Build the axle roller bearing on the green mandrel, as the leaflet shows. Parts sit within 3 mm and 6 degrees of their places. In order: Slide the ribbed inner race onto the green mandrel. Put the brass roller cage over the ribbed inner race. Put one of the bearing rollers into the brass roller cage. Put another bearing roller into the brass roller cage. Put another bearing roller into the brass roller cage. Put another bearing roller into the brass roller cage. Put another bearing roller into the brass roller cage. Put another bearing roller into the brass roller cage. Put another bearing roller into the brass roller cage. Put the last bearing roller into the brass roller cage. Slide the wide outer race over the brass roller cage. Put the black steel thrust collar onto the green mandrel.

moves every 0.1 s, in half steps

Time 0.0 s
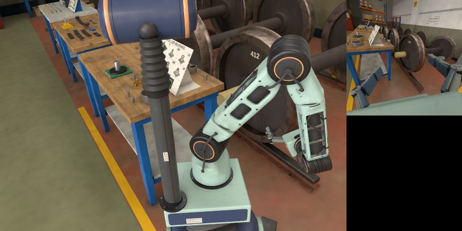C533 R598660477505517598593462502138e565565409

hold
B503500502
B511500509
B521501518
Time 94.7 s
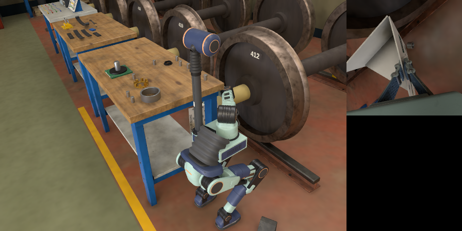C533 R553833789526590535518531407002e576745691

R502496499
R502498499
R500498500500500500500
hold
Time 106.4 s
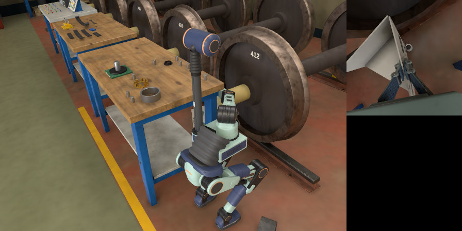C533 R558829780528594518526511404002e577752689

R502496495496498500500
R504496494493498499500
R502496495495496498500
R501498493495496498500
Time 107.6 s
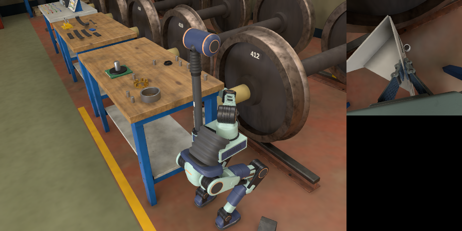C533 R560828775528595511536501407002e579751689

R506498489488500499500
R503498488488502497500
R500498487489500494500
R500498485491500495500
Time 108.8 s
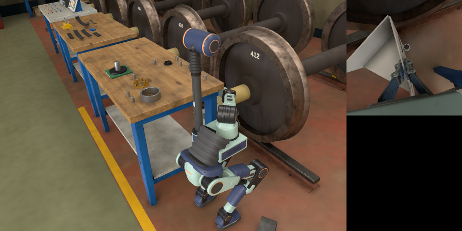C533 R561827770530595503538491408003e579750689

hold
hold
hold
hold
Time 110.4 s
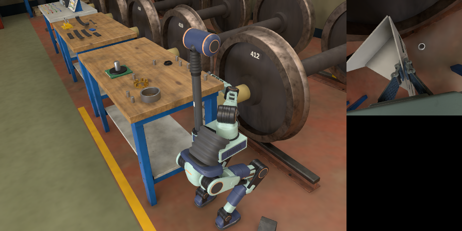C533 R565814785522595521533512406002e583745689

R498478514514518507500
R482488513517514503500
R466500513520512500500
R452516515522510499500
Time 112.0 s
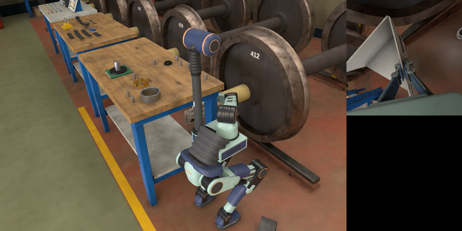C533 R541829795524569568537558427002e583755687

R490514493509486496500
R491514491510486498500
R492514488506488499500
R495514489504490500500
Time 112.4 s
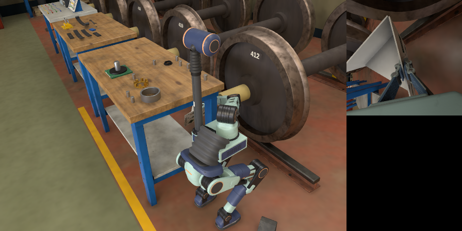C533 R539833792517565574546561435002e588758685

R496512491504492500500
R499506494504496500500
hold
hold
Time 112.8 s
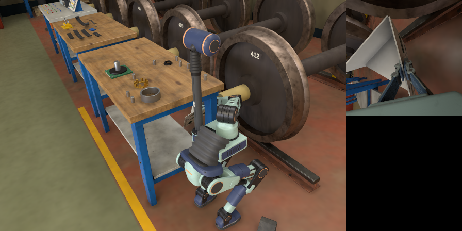C533 R538835791515565575548561437002e590759684

hold
R500498500504500500500
hold
hold
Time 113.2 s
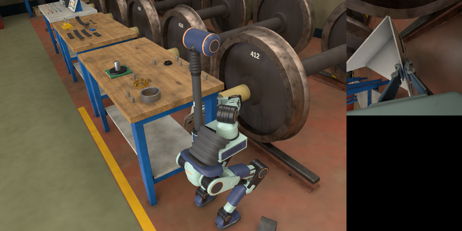C533 R538835791515564575548562438002e590759684

hold
R500504496504496500500
R501512488505492502500
R502520479503488503500e530502488
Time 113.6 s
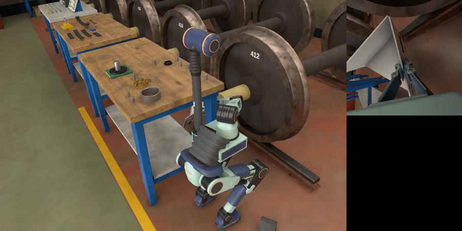C533 R539837789511563577550563441002e592760683

R504524476503488503500e530488493
R511526471502490504500e534496487
R513528466500490504500
R518530463499490507500
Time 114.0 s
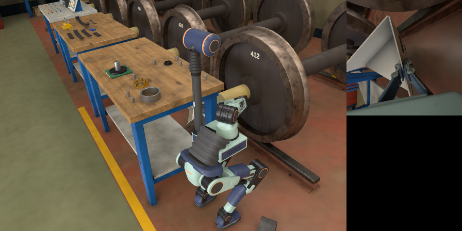C533 R541843782502564577553565445002e600759679

R521530460499490507500
R524526456499492507500
R524520452500492509500
R529518447498492510500
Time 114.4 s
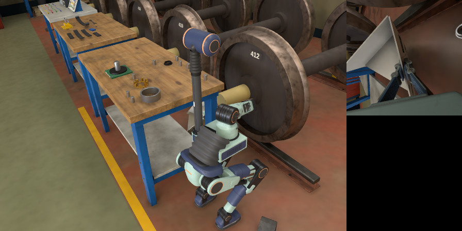C533 R546849772492565575553567447002e611762672

R531512444497494508500
R532504441496496506500
R534498440497496503500
R536492439496498500500
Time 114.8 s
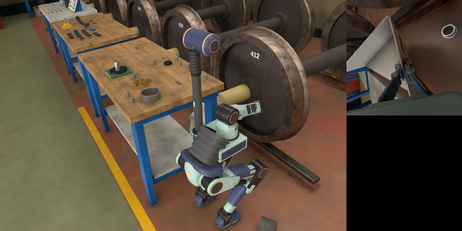C533 R554850759487568572553566447002e623760662

R535488438496498500500
R536484439497498497500
R539482440496500495500
R541482441493502494500
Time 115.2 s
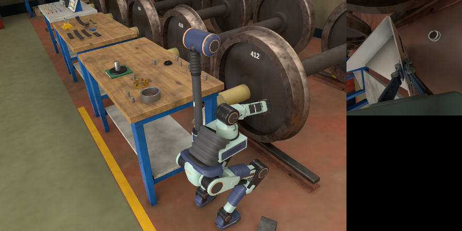C533 R562846745489572568555562444002e632754654

R545482444493504494500
R548482451492508497500
R550484460491510500500
R549488477492514506500
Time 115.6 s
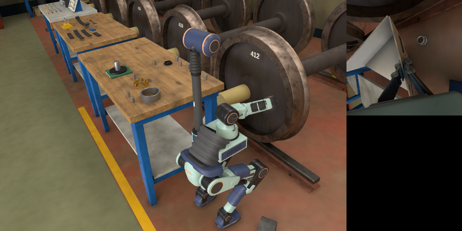C533 R571843736494577563554556437002e639745648

R548492495493518510500
R548494509495520509500
R552496513494518507500
R554496508494516507500
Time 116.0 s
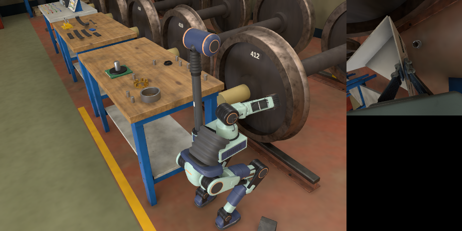C533 R582842737497581558541554427002e641740645

R556496503495514503500
R554496497496512500500
R547494498497510499500
R543492498497508499500
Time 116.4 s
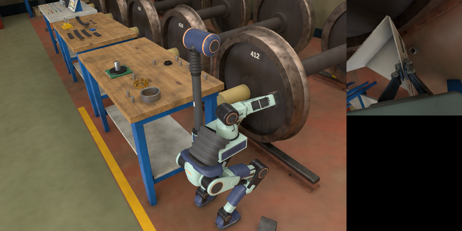C533 R594842737501584554534551421002e642735643

R539492500496508500500
R535492504498508501500
R526492508501508502500
R513492505
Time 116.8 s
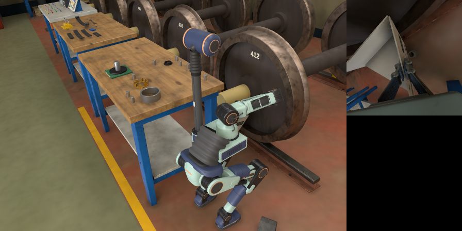C533 R601840738504586551528548417002e643731643

R505494502
R500498500503500501500
hold
R500498500501500502500
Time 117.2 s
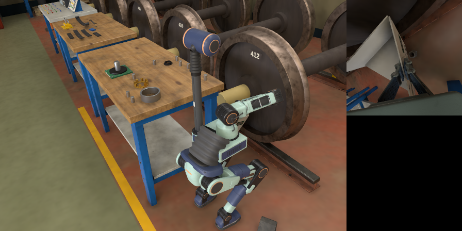C533 R601840738504586551528548417002e643731643

hold
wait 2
R500498500
hold
R502500499
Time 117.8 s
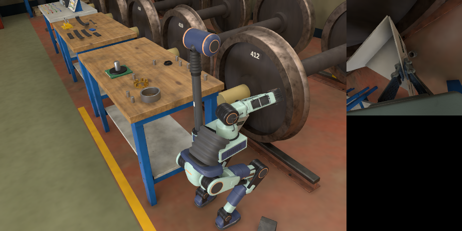C533 R602840738504586551528548417002e643730643

hold
hold
hold
R499498498
R498496496
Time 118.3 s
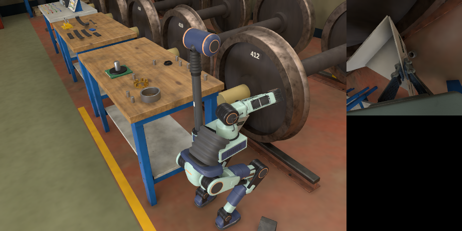C533 R602840737504586551528548417002e643730643

R498494492500498500500
R498492492499498498500
R496492491
R496492491501500497500
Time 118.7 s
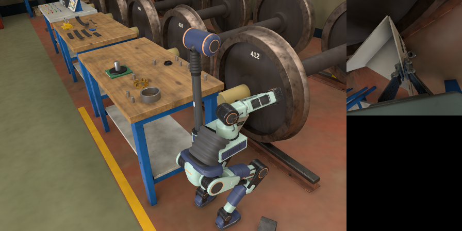C533 R601839735505586550529547417002e643729643

R498494490499498498500
R498494490497498497500
R498494490495500498500
R495494489494500496500
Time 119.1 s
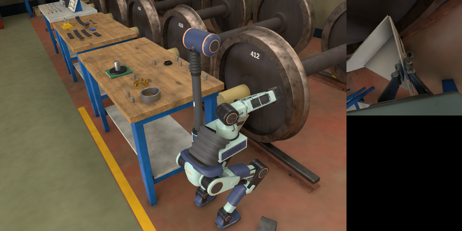C533 R601838734506587548531544416002e643727643

R496494491
R497494488495500498500
R499494487494500496500
R497494488491498495500
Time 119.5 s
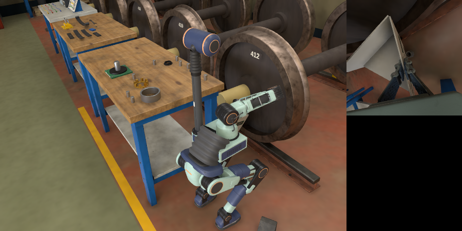C533 R600836732507587548532544416002e643726643

R499496487
R498496486491500495500
R496496486490500493500
R497496488489500494500
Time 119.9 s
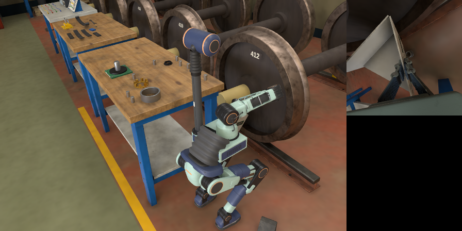C533 R599835730509588547534542415003e642724644

R499496487487502495500
R499496487
R498496486489500494500
R498496486488500492500
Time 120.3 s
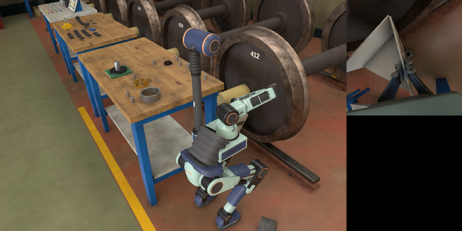C533 R598834728510589545534539414003e642722644

R498496486486502493500
R499496487487502495500
R499496487487502495500
R498496486487502495500
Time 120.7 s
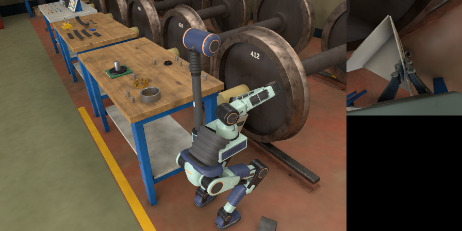C533 R598832726513590541534535413003e640719646

R498496486487502495500
R499496487487502495500
R499496489487502495500
R499498489489502494500
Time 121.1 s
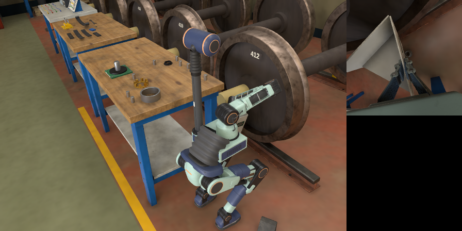C533 R597831724515591538534531411003e639717648

R499500489489502494500
R500500491
hold
hold
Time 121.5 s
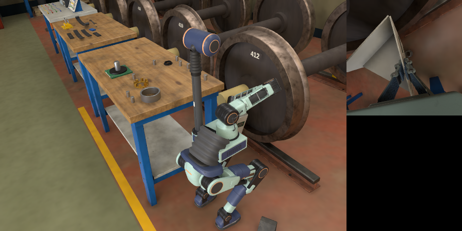C533 R597831723516592537534530411003e639716648

hold
R500498500495500498500
hold
hold
hold
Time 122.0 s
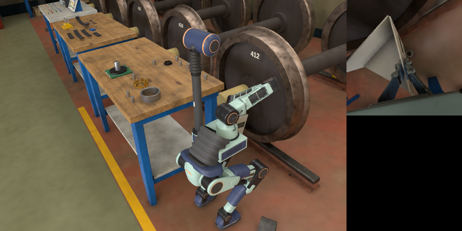C533 R597831722517593533534526410002e638715650

R499498498
R500496496497500499500
R498496492495502498500
R499496489
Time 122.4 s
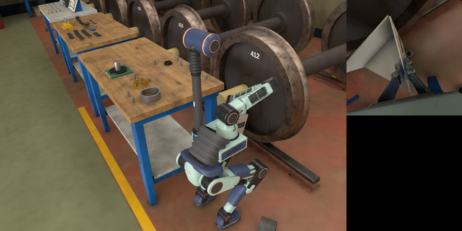C533 R597831721518593532533525409002e637715650

R501496488492502497500
R503494488
R501494488492502497500
R501496488
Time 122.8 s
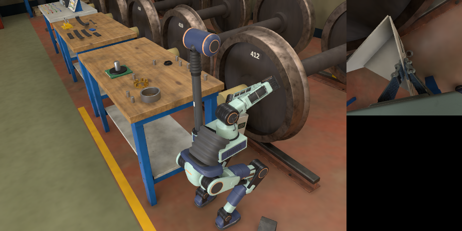C533 R597830719519594529532522408002e637713651

R503498488495500498500
R503496488495500498500
R505496487492502497500
R506496489
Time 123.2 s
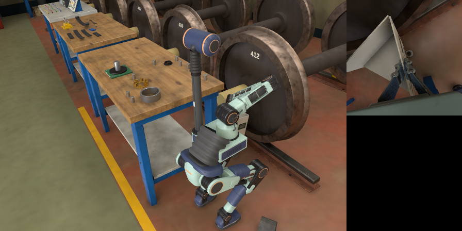C533 R598829717520594528533521408002e637711650

R508498488492502497500
R505498487490502498500
R505498487
R505498487492502497500
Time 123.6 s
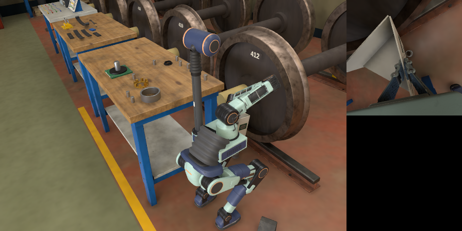C533 R599829715520594526532519407002e637710649

R505498487492502497500
R507500486490502498500
R508500488
R508498488490502498500
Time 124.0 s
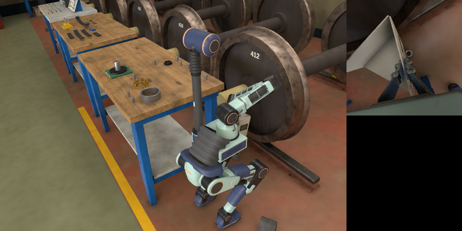C533 R600829712520595524531517407003e638709647

R507498486489502496500
R505498487
R506500489
R506498489492502497500
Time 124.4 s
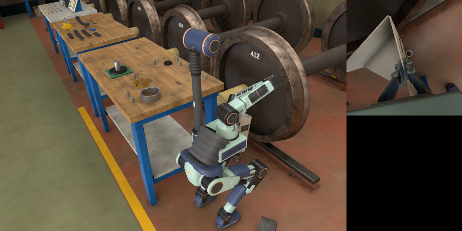C533 R602829710521595521531514406002e638708647

R506498489
R505498491495502498500
R507498490496502500500
R506498489
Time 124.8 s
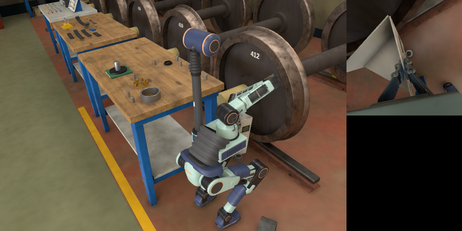C533 R603828708521596520530513405002e638707646

R505498487493502499500e500502500
R505498487492502497500
R505500487492502497500
R505500487492504497500
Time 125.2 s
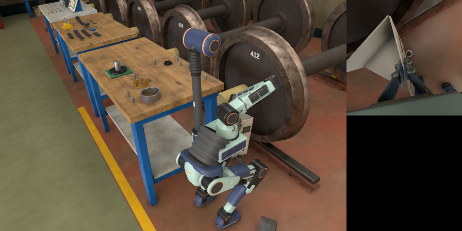C533 R604828706522596518529512405002e639707644

R505498487490504498500
R506498489
R504498489495502498500
R505498487497504497500
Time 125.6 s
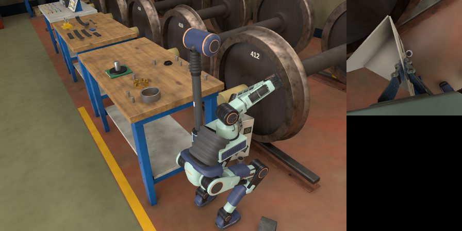C533 R605828703523596515527509404002e639706644

R505498487494504496500
R506498489492502497500
R506498489492502497500
R504498489495502498500
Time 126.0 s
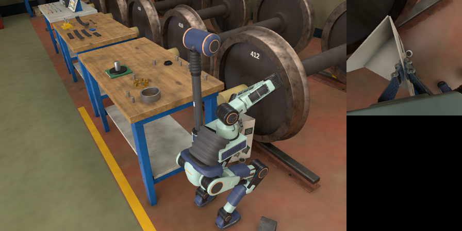C533 R606828701524596512525506403002e639706644

R504498489495502498500
R506500489
R506500489495502498500
R505498487495502498500
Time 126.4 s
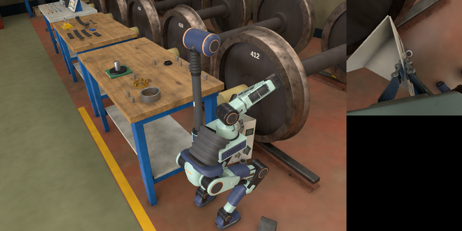C533 R607828699524596510524504403002e639705643

R505498487493502499500
R505500487493502499500
R503500488493502499500
R505500487492502497500
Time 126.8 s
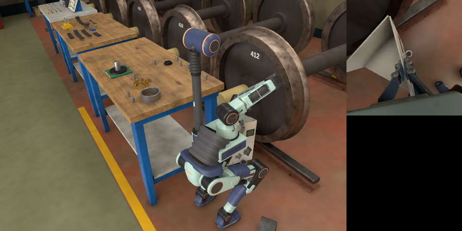C533 R608828697524597509523504403002e639704642

R505498487490502498500
R507498486490502498500
R505500487490502498500
R504500489492502497500
